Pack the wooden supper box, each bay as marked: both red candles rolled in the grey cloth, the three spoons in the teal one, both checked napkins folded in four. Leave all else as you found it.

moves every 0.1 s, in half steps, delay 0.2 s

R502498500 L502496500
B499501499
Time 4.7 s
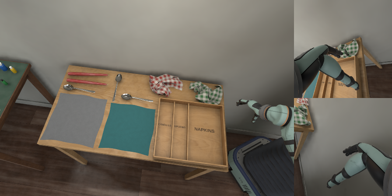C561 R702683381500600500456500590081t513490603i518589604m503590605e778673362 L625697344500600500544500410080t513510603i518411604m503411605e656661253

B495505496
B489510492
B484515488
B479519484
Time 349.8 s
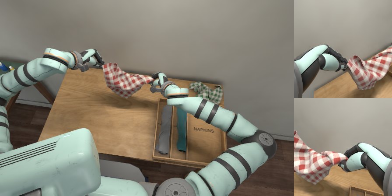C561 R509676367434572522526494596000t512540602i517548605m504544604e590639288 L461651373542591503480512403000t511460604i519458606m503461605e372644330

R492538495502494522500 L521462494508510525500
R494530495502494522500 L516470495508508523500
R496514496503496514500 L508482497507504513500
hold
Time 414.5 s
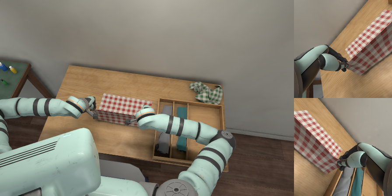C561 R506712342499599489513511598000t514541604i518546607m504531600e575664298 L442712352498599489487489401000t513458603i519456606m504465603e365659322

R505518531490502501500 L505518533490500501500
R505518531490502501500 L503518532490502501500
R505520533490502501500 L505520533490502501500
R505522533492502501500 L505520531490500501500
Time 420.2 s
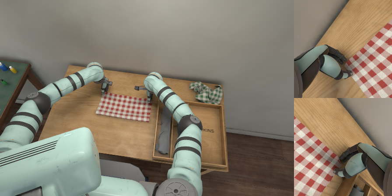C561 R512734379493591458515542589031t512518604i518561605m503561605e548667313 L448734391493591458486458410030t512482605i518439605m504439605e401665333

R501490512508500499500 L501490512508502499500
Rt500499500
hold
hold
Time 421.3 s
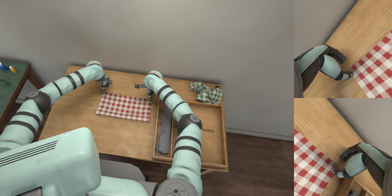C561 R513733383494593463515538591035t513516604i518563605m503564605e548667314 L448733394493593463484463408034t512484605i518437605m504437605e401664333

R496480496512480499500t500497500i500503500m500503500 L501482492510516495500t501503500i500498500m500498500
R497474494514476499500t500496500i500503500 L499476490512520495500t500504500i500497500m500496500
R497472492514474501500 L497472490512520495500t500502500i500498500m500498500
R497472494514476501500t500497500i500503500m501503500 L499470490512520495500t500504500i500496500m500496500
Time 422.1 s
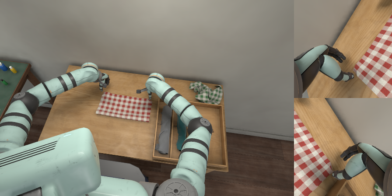C561 R512726382502597477490523597044t513511604i518568605m504568605e557666310 L448726392491597479463477410043t513489605i518432605m504432605e389663331

R495474493508474505500 L501474486505524494500t500502500e480486498
R493474493506474505500t500498500m500502500 L504474482505526494500t500502500i500498500m500498500
R493476493504474502500t500498500i500502500m500502500 L506474480505526494500t500502500i500498500m500498500
R490474495506474503500 L508474479502526496500t500502500
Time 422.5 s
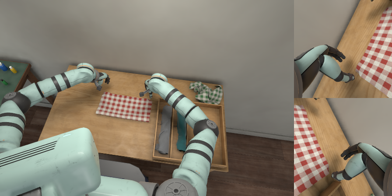C561 R511720381504599486470515594050t513508604i518571605m504571605e562664308 L448720390492599487448485416049t512492605i518430605m503429605e382661330

R488474495506476505500t500498500i500502500 L510476477502526496500t500502500i500498500m500498500
R487474493504476504500m500501500 L510474475505526494500
R487474493504474504500t500498500m500501500 L513476471505526494500t500502500i500498500
R487476493506474505500i500501500m500501500 L513478471503524494500m500499500
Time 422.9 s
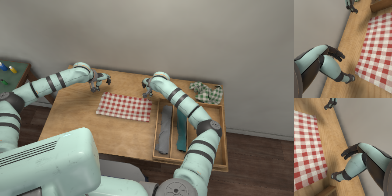C561 R508715381504599491450510586054t512506604i518573605m504573605e565663307 L450715385494600493429490430054t512494605i518427605m503427605e377659329

R485478493506474505500t500498500i500501500m500502500 L515478471503524494500t500502500m500499500
R482480494506474505500i500501500 L517480469504526496500m500499500
R482482494506476505500i500502500m500502500 L517482469504526496500t500502500i500499500m500498500
R482484494506476505500t500499500 L517484471505526494500
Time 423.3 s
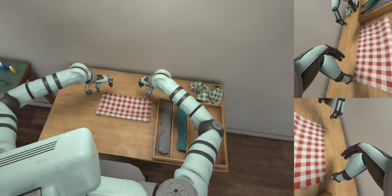C561 R505710380503600496433505574057t512504604i518574605m504574605e565662307 L453710379497600497417496445057t512496605i518426605m503426605e375658328

R480486494504474504500 L517486469503526494500
R478488494502474502500 L519488468500526498500
R474490496502474500500 L523490466500526500500
R468492497502472500500 L529492462500526500500
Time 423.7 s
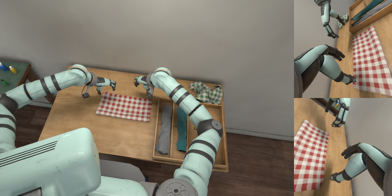C561 R501708379500600499420500560060t512503604i518576605m504576605e563662309 L457708373500600500407500463059t512497605i518425605m503424605e374658327

R464492497500472500500 L532492459500528498500
R462492497500474500500 L534492459500528498500
R460490496500474500500 L534492459498526500500
R464492497500474500500 L532492461498526500500
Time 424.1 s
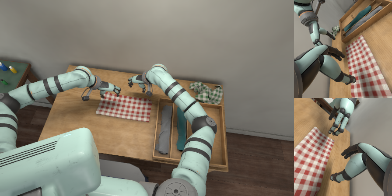C561 R494707379500600500410500544060t512503604i518576605m504576605e559662311 L463706366500600501402500480059t512497605i518425605m503424605e376659328

R468494497500474502500 L529494464500528500500
R472494497500474502500 L525494472500528500500
R480494496500476500500 L518494480500524500500
R488496497502484500500 L511496487500514500500
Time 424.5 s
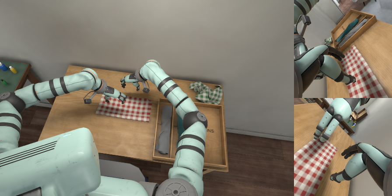C561 R485706379499600500403499522060t512503604i518576605m504576605e548661316 L470705357500600501400500504059t512497605i518425605m503424605e382660330

hold
R500496496500500500500
hold
R502498498 L500498498
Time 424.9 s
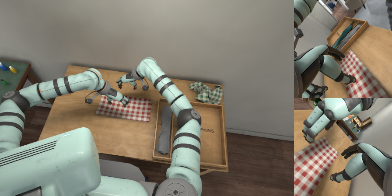C561 R483705379499600500401499513060t512503604i518576605m504576605e546661317 L472705355500600500401500513059t512497605i518425605m503424605e383660331

R502508498e494512501 L500508498e502512502
R500526498e496536504 L500524498e502528504
R500542498e496556504 L500540498498500500500e499542508
R500548500498500500500e496562504 L500550500e499548508
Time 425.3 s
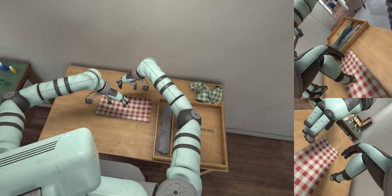C561 R483706379499600500401499513060t512503604i518576605m504576605e546662317 L472706355500600500401500513059t512497605i518425605m503424605e383661331

R500544500e499556506 L500544500e499546510
R500540496e505554507 L500540498e497544512
R500536496e507552507 L500536496e497542512
R500532496e507548509 L500532496e497540514
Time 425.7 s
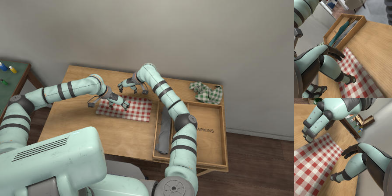C561 R483718379499600499401499513060t512503604i518576605m504576605e546678318 L472718355501600499401501513059t512497605i518425605m503424605e382673333

R500524498502500500500e511544511 L500524498e495534516
R500510498e509532511 L500512498502500500500e495522514
R500496498 L500500498e497506508
hold
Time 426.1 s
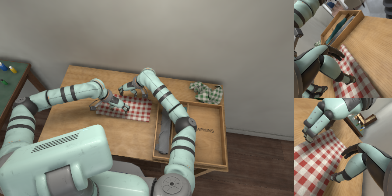C561 R483726379499600500401499513060t512503604i518576605m504576605e549688320 L472726355500600500401501513059t512497605i518425605m503424605e381680336

hold
hold
hold
R496510500t500498500i500502500m500502500 L504508498t500502500i500498500m500498500
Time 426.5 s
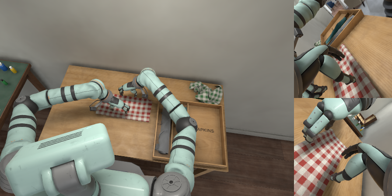C561 R483725379499600500401499513060t512503604i518576605m504576605e550687320 L472725355500600500401500513059t512497605i518425605m503424605e381680336

R490518501 L508518497t500503500i500496500m500497500
R488524501t500497500i500503500m500503500 L509524495
R486528501 L509526495t500503500i500497500m500497500
R486526499t500496500i500503500m500503500 L508526497500500498500i500498500
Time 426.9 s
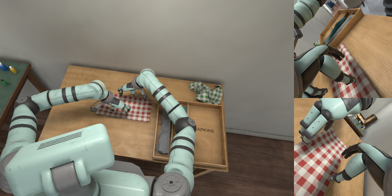C561 R482728380499600500401499513063t512502604i518577605m504577605e547689320 L473728355500600500401500513064t512499605i518422606m503422605e382682336

R490524499 L506524497m500498500
R496522498 L504522496500500500500
R500518498 L502518496
R500516498 L500516498
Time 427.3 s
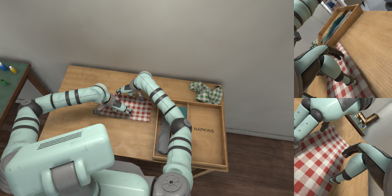C561 R479734380499600500401499513069t512498604i518580605m503580605e544691319 L475734355501600500401501513068t512501605i518420606m503420605e384686335

R500516498 L500516498
R500514496 L500514498
R500512496 L500512498
R502510498 L500510498
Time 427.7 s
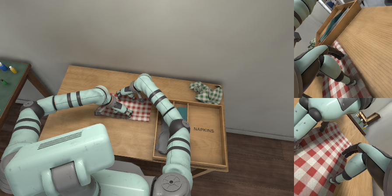C561 R479739380499600500401499513070t512498604i518580605m503580605e543693319 L475738354501600500401501513069t512502605i518420606m503420605e384688334

R502506498 L500506498
L500504498
Lt501500500
Lt501500500
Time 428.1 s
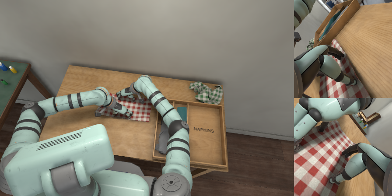C561 R479740380499600500401499513070t512498604i518580605m503581605e542694318 L475740354501600500401501513069t512502605i518420606m503420605e385689334

Rt501501500m500500501 Li499499500
Rt501502500i500498500m500498501 Lt501498500i499501500m500502501
Rt501507501i500495501m500497501 Lt501493501i499504501m500503501
Rt501513501i500492501m500495500 Lt501484501i500510501m500506500
Rt501515501i500491501m500493500 Lt501478500i500513500m500508500
Rt501516500i500492500m500493500 Lt501476499i500513500m500508500
R500506498t501520499i499489499m500492500 Lt502475496i500514498m500508499
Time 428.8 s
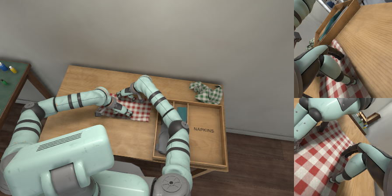C561 R479740380499600500401499513065t513500605i518576606m504580605e542694319 L475740354501600500401501513064t513500605i517423606m503421605e385689334

Rm500494500 Lt502483497m500507499
Rt501512499i500492499m500493500 Lt501496499i500503499m500503500
Ri500495499m500493499 Lt499513502i500493501m500496501
Rt500503499m500493500 Lt499522502i500487501m500493501
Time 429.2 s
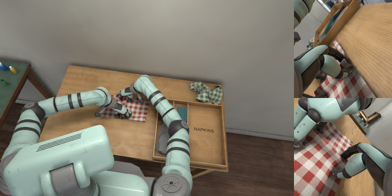C561 R479740380500600500401500513038t513516605i517564605m504570605e542693319 L475740354501600500401501513025t514473603i517438605m503433604e385689334

Ri500498500 Lt499522501i500487500m500492500
Rt500501500 Lt499520500i501489499m500494500
Rt500499500 Lt500516499i500495499m500497500
Ri500501500m500499500 Lt500512499i500499500m500499500
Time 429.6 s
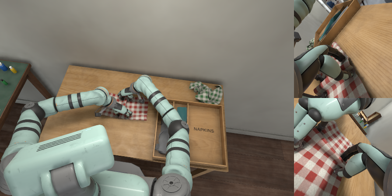C561 R479740380500600500401500513030t513519604i517560605m504563604e542693319 L475740354501600500401501513047t513487604i517428606m503427605e385689334

Lt500501500i500504501m500502501
Rt500497501i500504501m500502501 Lt501489501i500507501m500503501
Rt500492501i500508501m500507501 Lt501476500i500513500m500506500
Rt500488501i500512501m500510501 Lt502467496i500519498m500510499
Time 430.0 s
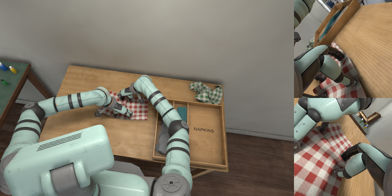C561 R479740380499600500401499513031t513518604i517560605m504562604e542693319 L475740354501600500401501513063t512501604i518425605m503425605e385689334

Rt500488500i500511500m500510500 Lt502469495i500517498m500510499
Rt500489500i501509499m500508500 Lt502481496i500511498m500510499
Rt500490500i501507499m500506500 Lt500496499m500508500
Lt500503502i500502500m500506500
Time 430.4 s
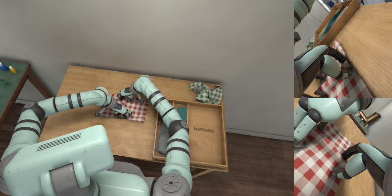C561 R479740380499600500401499513048t512510604i517571606m504571605e542693319 L475740354501600500401501513017t514470601i518443604m503436604e385689334

Rt500493500i500500501 Lt499506503i500500501m500504501
Ri500497501m500502501 Lt499506502i500499501
Rt499500500i500495500m500499501 Li500498501
Rt500507500 Lt500508501i500495501m500498501
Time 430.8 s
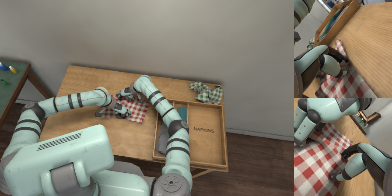C561 R479740380500600500401500513058t513504605i518575605m504574605e542693319 L475740354501600500401501513014t513471603i518447604m503442604e385689334

Rt500519499i499489500m500494500 L498502498t500514502i500488501m500492501
Rt501531495i499483498m500489499 Lt500518502i500485501m500488501
Rt501530494i499483498m500488498 Lt500517501i500486501m500488501
Rt501518496m500490499 Lt500515500i500489500m501491500
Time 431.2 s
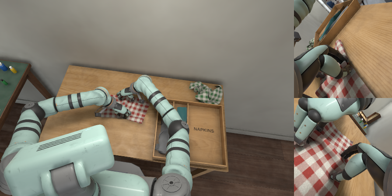C561 R479740380499600500401499513046t513511604i518567605m504572605e542693319 L475740354501600500401501513026t513478604i518440605m503438605e385689334

Rt500503500m500492500 Lt500513500i500496500m501494500
Rt499495503i500499501m500495501 Lt500510500i500499500m500495500
Rt499494503 Lt500505500i500503500m500499500
Rt499492502i501504501m500502501 Lt500492500m500501500
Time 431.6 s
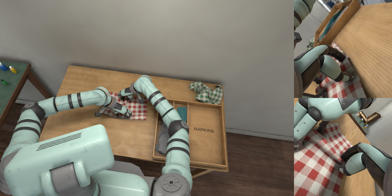C561 R479740380499600500401499513011t514533601i517554603m504559603e542694319 L475740354501600500401501513052t513493604i518428605m504428605e385689334

R502502498t499486502i501510501m500507501 Lt501478498i500510500m500506500
Rt500481502i501514501m500510501 Lt502467494i500516498m500510499
Rt500482501i500513501m500510501 Lt503468492i500517497m500511498
Rt500483501i500511501m500508501 Lt502482495m500510498
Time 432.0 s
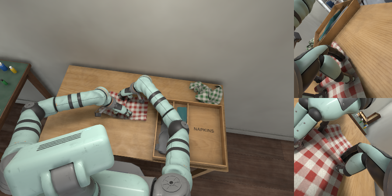C561 R479740380499600500401499513022t513525603i518558604m504561604e542694319 L475740354501600500401501513040t512485604i518433606m504430605e385689334

Rt500486500i500507500m500506501 Lt500498501i500504500m500506500
Rt500489500i500505500m500505501 Lt499506504i500500501
Rt500494500i500501500m500501501 Lt499507503i500498501
Rt500508500i500496500m500499500 Lt499509502i500495501m500499501
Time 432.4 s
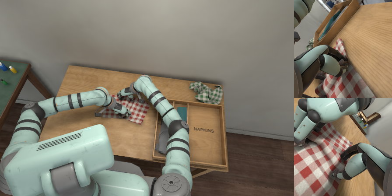C561 R479740380499600500401499513048t513509604i518570605m504569605e542693319 L475740354501600500401501513007t514464600i517447603m504441603e385689334

Rt501522498i500488499m500495500 Lt499515502i500490501m500495501
Rt502533493i499481497m500491498 Lt499518502i500488501m500492501
Rt502531492i499482497m500490498 Lt499517502i500489501m500492501
Rt501516496i500489498m500492499 Lt500515501i500491501m500493501
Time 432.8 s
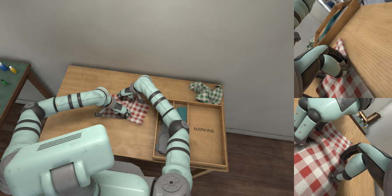C561 R479740380499600500401499513044t513511604i518567605m503568605e542693319 L475740354501600500401501513017t513473603i517444604m504441604e385689333

Rt499500501i500497500 Lt500513501
Rt499493504i500501501m500498501
Rt499493504i500502502m500499502 Lt500502500i500502500m500501500
Rt499492503i500505502m500501502 Lt501493500i500503500
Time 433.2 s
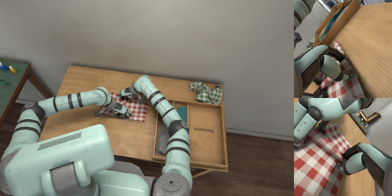C561 R479741380499600500401499513004t515537599i517552603m504557603e542694319 L475740354501600500401501513042t512487604i517432605m504433605e385689334

Rt499487503i501509502m500505502 Lt501481497i500510499m500505499
Rt499484502i501512501m500508501 Lt502471493i500516497m500508498
Rt499484501i501511501m500508501 Lt503471492i500517496m500509498
Rt500485501i500509501m500507501 Lt501486496i500509498
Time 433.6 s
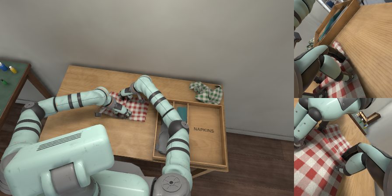C561 R479740380499600500401499513018t513527603i517556605m504558604e542694319 L475740354501600500401501513032t513481604i517437605m504435605e385689334

Rt500487501i500507501m500505501 Lt500500502i500502501m500504501
Rt500490501m500504501 Lt499507504i500498502
Rt500498501i499500500m500500501 Lt499507503i500497501
Rt500508499i500495499m500498500 Lt499508502i500495501m500499501
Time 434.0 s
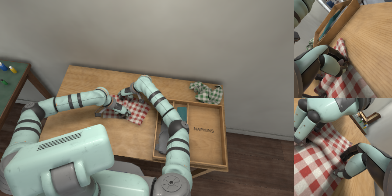C561 R479740380499600500401499513038t513515604i518565605m504565605e542693319 L475741354501600500401501513004t514462599i517449603m504442603e385689333

Rt501518497i500489498m500495499 L500500500t499512502i500492501m500496501
Rt502527494i500485497m500492498 Lt500515502i500491501m500494501
Rt502523494i500487497 Lt500513502i500492501
Rt501510498i500494499m500495500 Lt500512501i501493501m500495501
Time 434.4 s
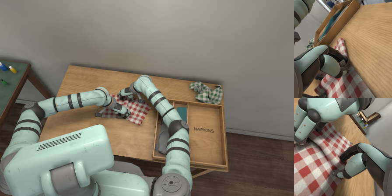C561 R479740380499600500401499513033t513517604i518561605m504564605e542693319 L475740354501600500401501513015t513472603i517445604m504443604e385689334

Rt499499501i500499501 Lt500510501
Rt499494503i500502501 Lt500509501m500497501
Rt499494502i500502501m500500501 Lt500502501i500501501m500501501
Rt499493502i500504501m500501501 Lt500494500i500503500m500501500
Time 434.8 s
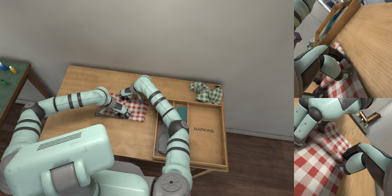C561 R479740380499600500401499513005t514536600i518551603m504556603e542694319 L475740355501600500401501513033t513483604i518437605m504437605e385689334

Rt499490503i500507502m500503502 Lt501483497i499510498m500505499
Rt499487503i500509502m500504502 Lt502473493i499516496m500508498
Rt499488502i500508502m500504502 Lm500508498
Rt500488501i500507501m500504501 Lt501490497i500506499
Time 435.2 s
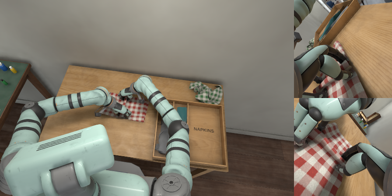C561 R479740380499600500401499513014t513528603i517554604m504557604e542694319 L475740354501600500401501513022t513476603i518442604m504440605e385689334

Rt500489501i500506501m500504501 Lt500502502i500500501m500502501
Rt500490500i500505500 Lt499506503i500498501
Ri501504500m500503501 Lt499506503i500498501
Lt499505502m500501501
